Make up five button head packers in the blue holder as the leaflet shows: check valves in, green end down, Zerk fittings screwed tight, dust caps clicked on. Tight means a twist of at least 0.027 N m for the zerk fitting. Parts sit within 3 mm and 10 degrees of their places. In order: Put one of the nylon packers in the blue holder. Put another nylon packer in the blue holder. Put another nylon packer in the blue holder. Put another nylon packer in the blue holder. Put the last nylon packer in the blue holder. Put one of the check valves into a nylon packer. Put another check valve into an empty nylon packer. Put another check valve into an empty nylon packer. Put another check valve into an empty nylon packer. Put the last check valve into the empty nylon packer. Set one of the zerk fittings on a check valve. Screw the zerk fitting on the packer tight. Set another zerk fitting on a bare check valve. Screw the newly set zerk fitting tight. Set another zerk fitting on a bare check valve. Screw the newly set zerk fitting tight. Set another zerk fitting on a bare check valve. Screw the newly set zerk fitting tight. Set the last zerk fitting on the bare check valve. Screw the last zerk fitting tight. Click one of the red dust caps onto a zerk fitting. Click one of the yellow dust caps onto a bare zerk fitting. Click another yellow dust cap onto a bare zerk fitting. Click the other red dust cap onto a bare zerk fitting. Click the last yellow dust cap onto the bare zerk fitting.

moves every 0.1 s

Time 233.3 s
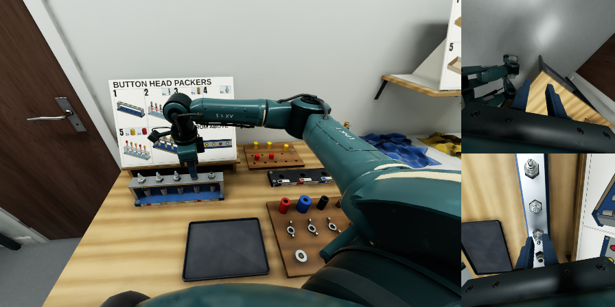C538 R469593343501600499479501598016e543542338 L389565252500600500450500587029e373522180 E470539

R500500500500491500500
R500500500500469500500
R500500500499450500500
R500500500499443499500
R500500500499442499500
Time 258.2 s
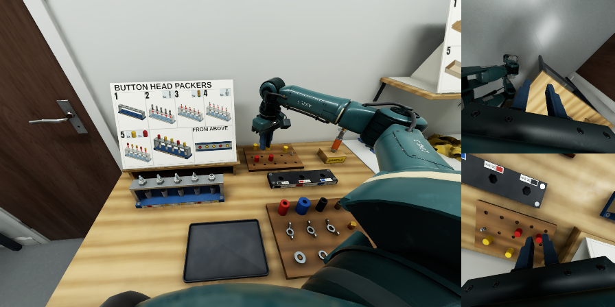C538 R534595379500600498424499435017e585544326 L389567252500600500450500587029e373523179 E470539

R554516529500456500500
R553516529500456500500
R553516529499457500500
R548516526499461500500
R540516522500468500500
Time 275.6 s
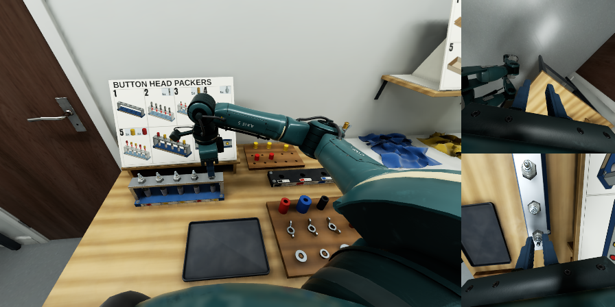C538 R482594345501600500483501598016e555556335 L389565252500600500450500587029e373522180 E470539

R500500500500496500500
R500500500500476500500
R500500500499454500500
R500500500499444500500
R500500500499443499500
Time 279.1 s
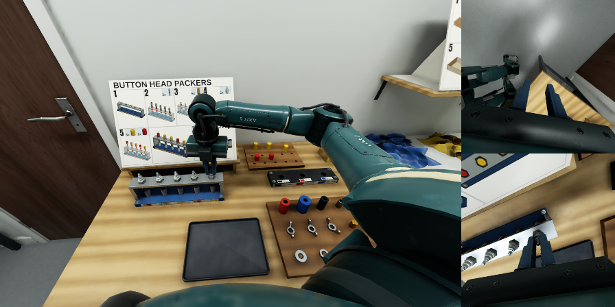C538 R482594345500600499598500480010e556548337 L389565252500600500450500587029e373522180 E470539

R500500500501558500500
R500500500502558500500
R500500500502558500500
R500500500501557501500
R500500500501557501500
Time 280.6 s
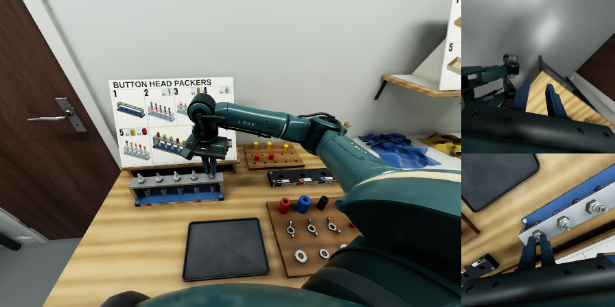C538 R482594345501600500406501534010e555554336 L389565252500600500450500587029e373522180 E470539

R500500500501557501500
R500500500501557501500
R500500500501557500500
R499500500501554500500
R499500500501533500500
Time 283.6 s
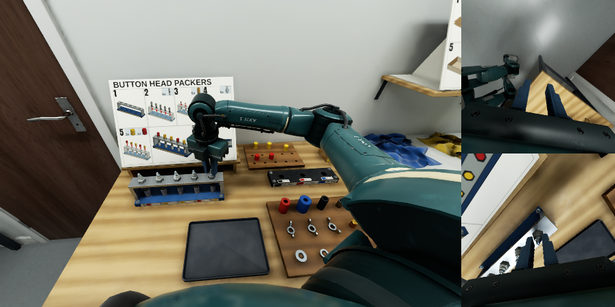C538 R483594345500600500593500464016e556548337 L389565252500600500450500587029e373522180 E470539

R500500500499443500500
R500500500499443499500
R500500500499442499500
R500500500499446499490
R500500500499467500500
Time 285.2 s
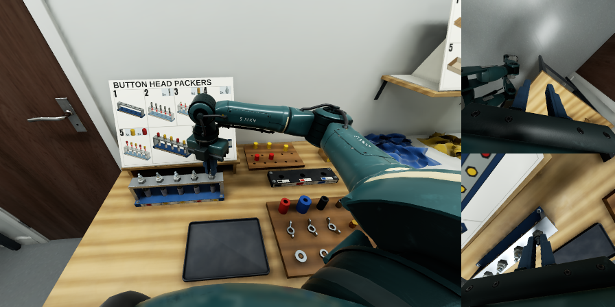C538 R482594345500600499586500449010e557548336 L389565252500600500450500587029e373522180 E470539

R500500500502558500500
R500499500501558500500
R499499500501557501500
R499500500502557501500
R500500500502557501500e500500500
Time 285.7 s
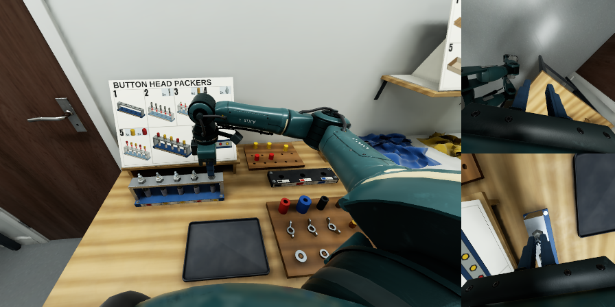C538 R482594345500600499505499400010e556550336 L389565252500600500450500587029e373522180 E470539

R500500500501558501500
R499500500501558500500
R499500500501558500500
R500500500501557501500
R500500500501557501500
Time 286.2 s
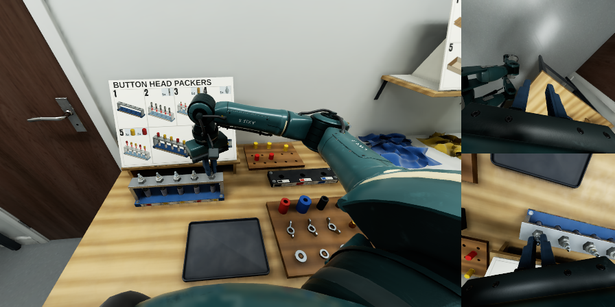C538 R482594345500600499409500459010e556552336 L389565252500600500450500587029e373522180 E470539

R500500500501557500500
R499500500501557500500
R499500500502558500500
R500500500502557500500
R500500500501557501500e500501500
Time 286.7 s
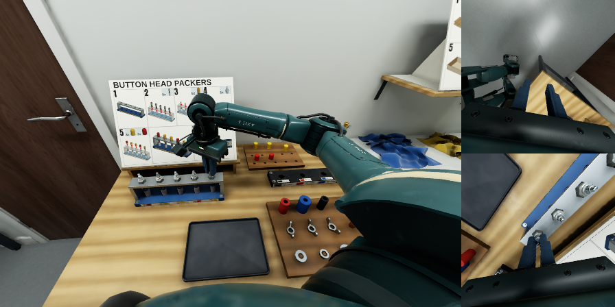C538 R482594345501600500421501561010e555554336 L389565252500600500450500587029e373522180 E470539

R500500500501558501500
R499500500501553501500
R499500500501533500500
R500500500500511500515
R500500500500502500506
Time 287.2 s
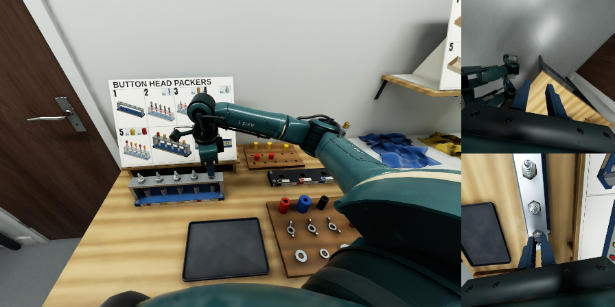C538 R482594345500600500483500598014e555555336 L389565252500600500450500587029e373522180 E470539

R500500500
hold
R500500500500496500500
R500500500499477500500
R500500500499456500500
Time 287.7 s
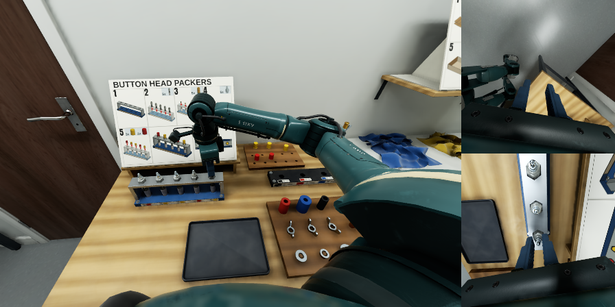C538 R482594345500600499469501595016e555555336 L389565252500600500450500587029e373522180 E470539

R500500500499446500500
R500500500499445499500
R500500500499445499500
R500500500499445500500
R501500500499445500500
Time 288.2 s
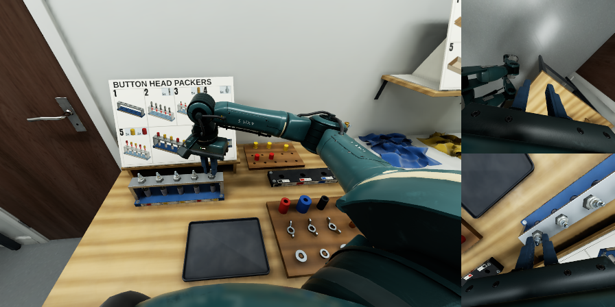C538 R482594345500600500402501522016e555552336 L389565252500600500450500587029e373522180 E470539

R501500500499444500500
R500500500499445500500
R500500500499445499500
R500500500499445499500
R500500500499445500500
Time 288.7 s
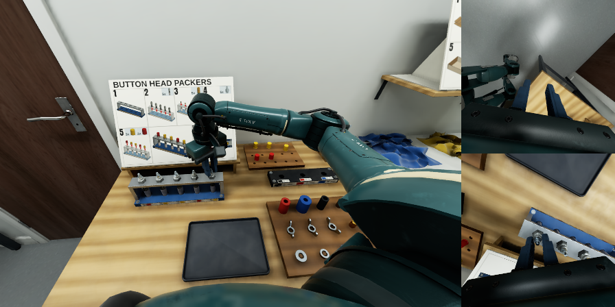C538 R482594345501600500433500426016e556551336 L389565252500600500450500587029e373522180 E470539

R500500500499445500500
R500500500499445500500
R500500500499446499500
R500500500499446499500
R500500500499444500500
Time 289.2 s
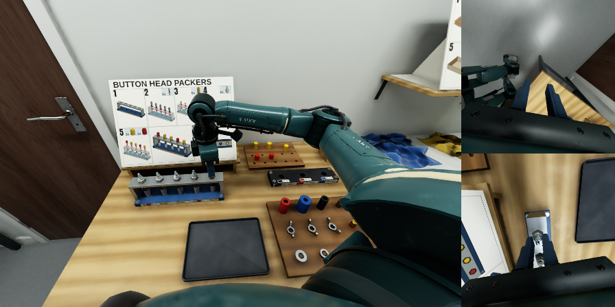C538 R482594345501600500530500405016e556549336 L389565252500600500450500587029e373522180 E470539

R500500501499445500500
R500500500499445499500
R500499500499449499490
R500499500499469500500
R500500500499489500500
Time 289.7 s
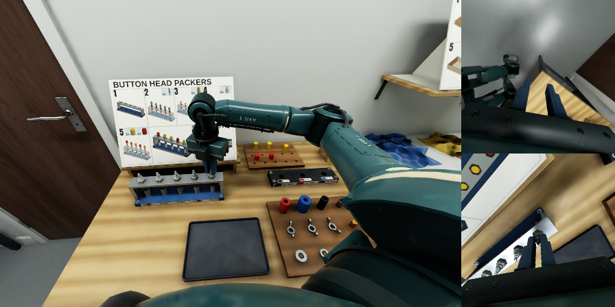C538 R482594345500600500593500464011e556548337 L389565252500600500450500587029e373522180 E470539

hold
hold
hold
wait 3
R501501499
hold
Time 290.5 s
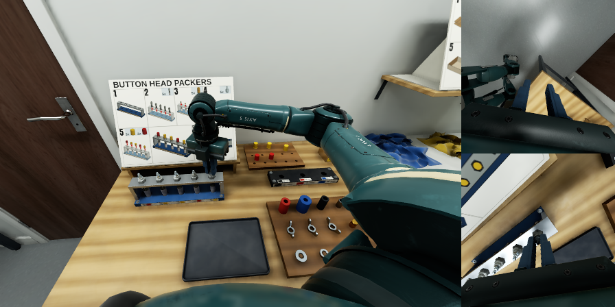C538 R483594345500600500594500465010e556548337 L389565252500600500450500587029e373522180 E470539

R500501500500500500500
hold
R500501500500504500500
R500501500501523500500
R500501500501543500500
R500501500501552500500
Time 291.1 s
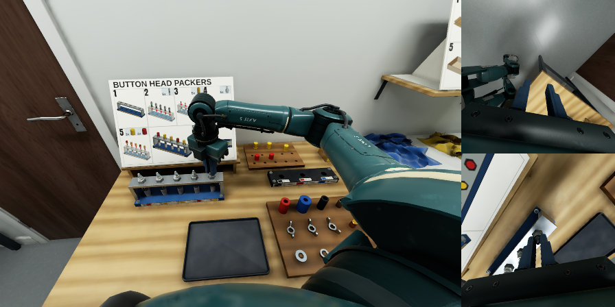C538 R482594345500600500577499436010e556548337 L389565252500600500450500587029e373522180 E470539

R500501500501554501500e500499500
R500501500501554501500
R500501500501554501500
R500501500501554500500
R500501500501555500500
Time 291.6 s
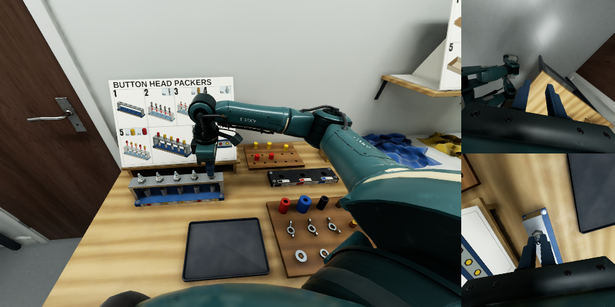C538 R482594345500600499485499401010e556549336 L389565252500600500450500587029e373522180 E470539

R500501500501554500500
R500501500501554500500
R500501500501555500500
R500501500501554500500
R500501499501553500500
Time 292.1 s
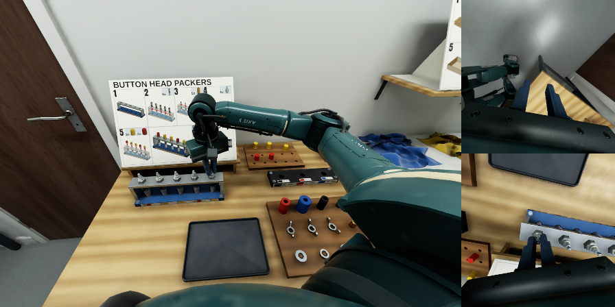C538 R482594345500600499408500462010e556551336 L389565252500600500450500587029e373522180 E470539

R500501499502554500500
R500501500502555500500
R500501500501554501500
R500501500501554501500
R500501499501552500500
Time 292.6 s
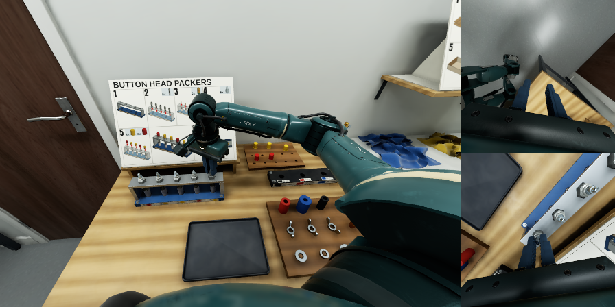C538 R483594345500600500420500560010e555554336 L389565252500600500450500587029e373522180 E470539

R500501500501544500500
R500501500500535501500e500500500
R499501499500520501500
hold
hold
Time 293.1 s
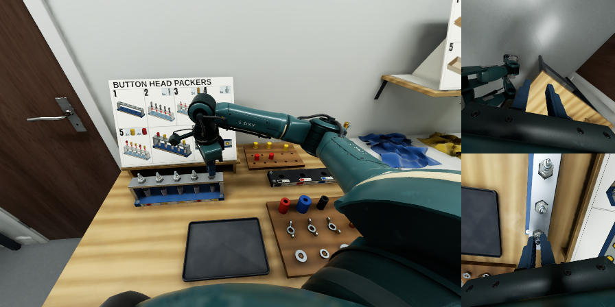C538 R483594345500600500461500592010e555554336 L389565252500600500450500587029e373522180 E470539

R500501499500499500515
R500501499500499500507
hold
hold
R500498500
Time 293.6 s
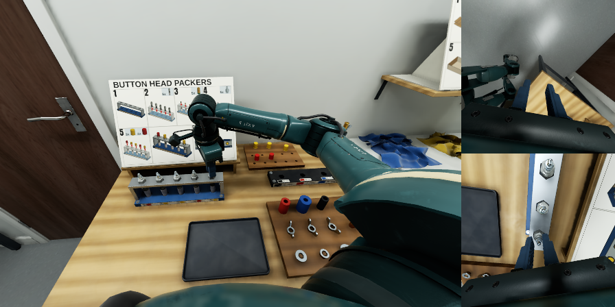C538 R483594344500600500460500592017e555555336 L389565252500600500450500587029e373522180 E470539

R500490500
R502481501500499500509e500485503
R516478505500498500500e515474502
R534480508499497500500e532479497
R547488513499497500500e543489491
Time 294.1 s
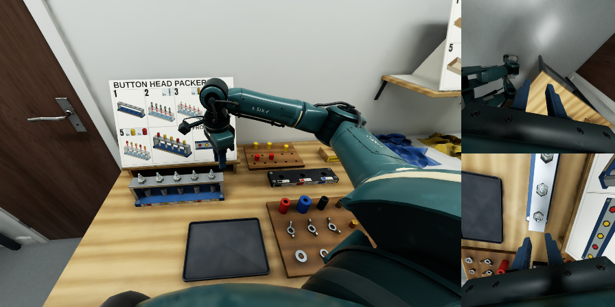C538 R493585347500600500457500590026e562547336 L389565252500600500450500587029e373522180 E470539

R553499517499496500500
R551513521499495500500
R547523526500496500500
R540526533500496500500
R533524541500496500500
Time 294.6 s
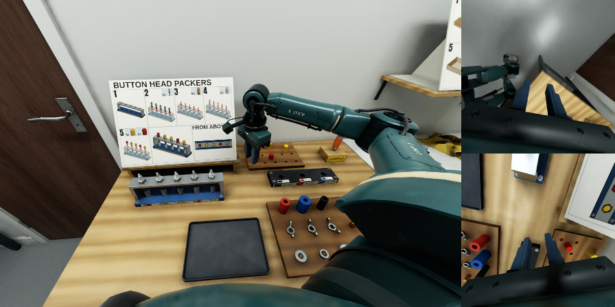C538 R518594362500600499450500587026e583547327 L389565252500600500450500587029e373522180 E470539

R523518549500496499500
R516514554500496499500
R511513550500496500500
R509515542501496500500
R504517526
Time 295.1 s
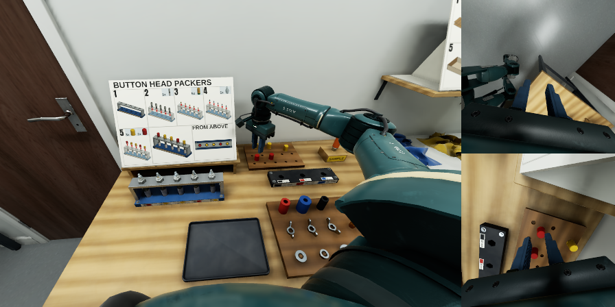C538 R526603387500600499444501583026e576549330 L389565252500600500450500587029e373522180 E470539

R501517512501499499500
R499511503
hold
hold
hold
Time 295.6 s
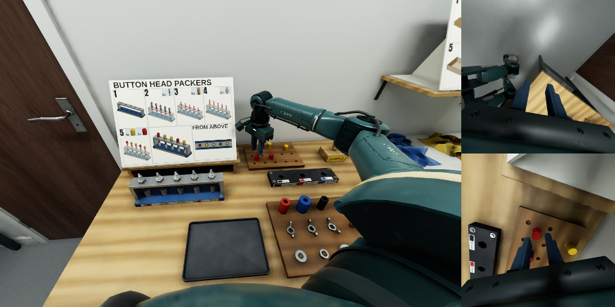C538 R526607388500600499443501582026e574551331 L389565252500600500450500587029e373522180 E470539

R501506499e502506499 Le500505501
R502511498
R501513498
R500512499501500501500
R500512499
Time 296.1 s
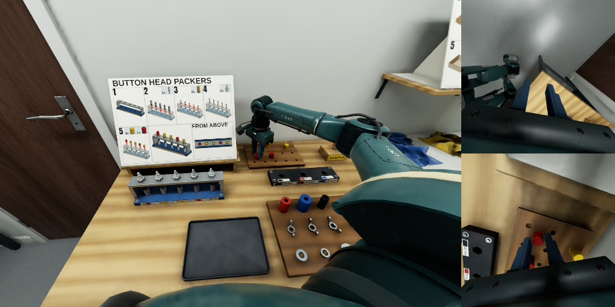C538 R527611387500600500444500583026e575552330 L389564252500600500450500587029e373522180 E470539

R501510500500500500500
R500506500
hold
hold
R500500500500500500484
hold
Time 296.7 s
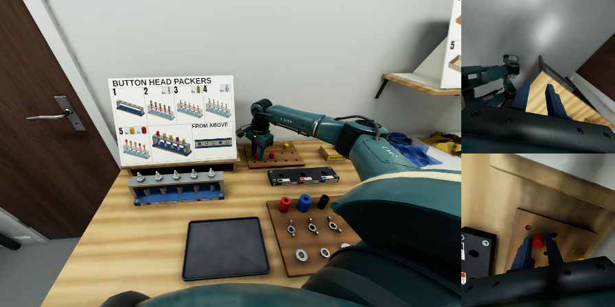C538 R527614387500600500444500583022e575553330 L389564252500600500450500587029e373522180 E470539

hold
hold
hold
hold
R500490500
R499479499
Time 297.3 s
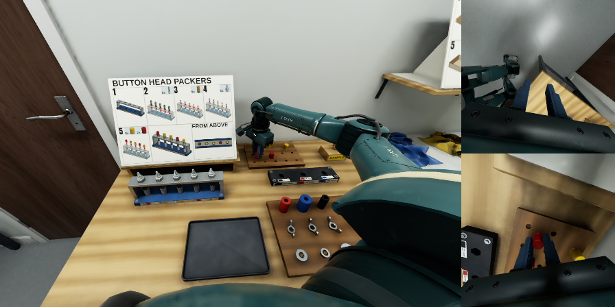C538 R527611387500600500444500583019e575553330 L389564252500600500450500587029e373522180 E470539

R497471490
R494469478
R489474462
R484483448
R482488443
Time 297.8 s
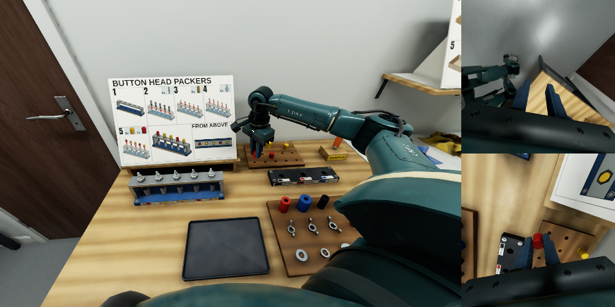C538 R521597369500600501443499582019e582549327 L389564252500600500450500587029e373522180 E470539

R479487443
R470482451499500501500
R460477462
R451474471
R447473479e455488520
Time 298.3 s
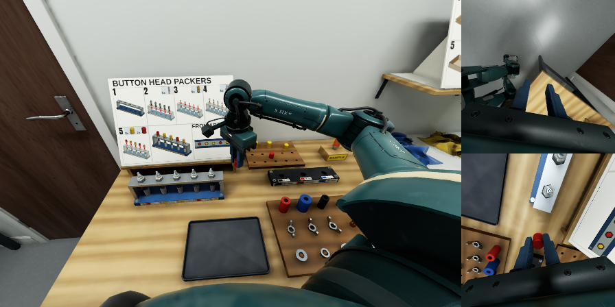C538 R501586347500600500443500582019e575548331 L389564252500600500450500587029e373522180 E470539

R445479484e449481518
R442485487e448479514
R441491490e445483509 Le500500500
R440494492501501501500
R439498494
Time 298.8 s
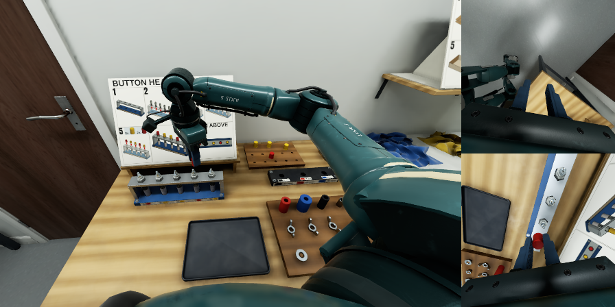C538 R468579341500600499444501583019e545539338 L389564252500600500450500587029e373522180 E470539

R438500496501500500500
R439502498
R439503500
R445503502
R452502502
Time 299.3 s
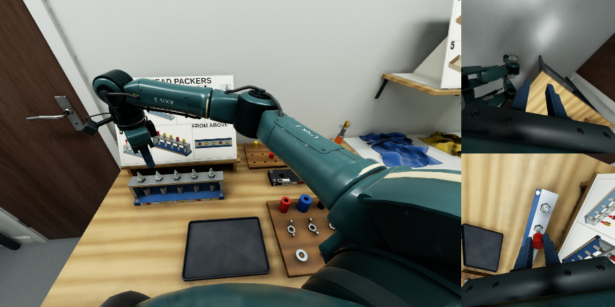C538 R436580340501600499444502583019e512536331 L389564252500600500450500587029e373522180 E470539

R463502502502500501500
R474501502
R487501502
hold
hold
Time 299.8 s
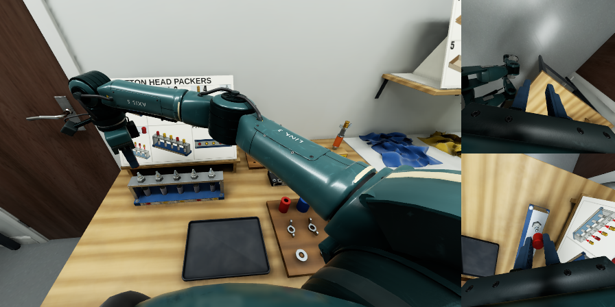C538 R427581340500600500444500583019e499535323 L389564252500600500450500587029e373522180 E470539

hold
hold
hold
R500500501
hold
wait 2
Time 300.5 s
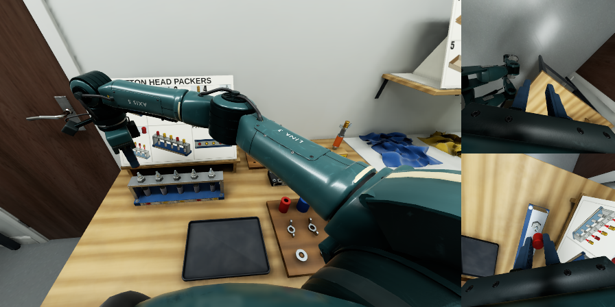C538 R427581341500600500444500583019e499535323 L389564252500600500450500587029e373522180 E470539

R499507498
R499514497
R499518497
R500518498
R500515499
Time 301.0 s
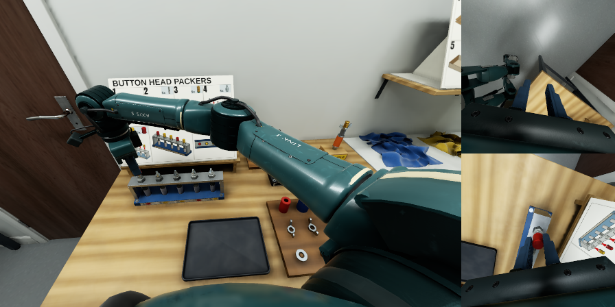C538 R426589340500600500444500583019e499539324 L389564252500600500450500587029e373522180 E470539

R500512500500499501500
R500510500
R500508500500500500500
R500504500
hold
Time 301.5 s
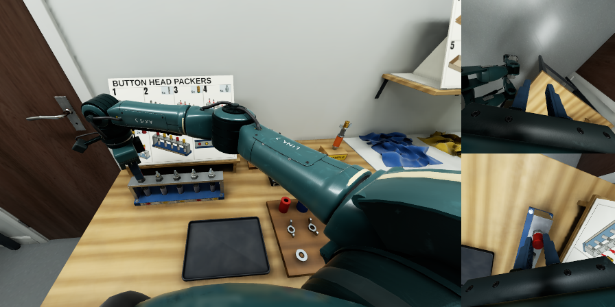C538 R426593340500600500443500582019e500541324 L389564252500600500450500587029e373522180 E470539

hold
R500500500500500500515
R500500500500500500507
hold
hold
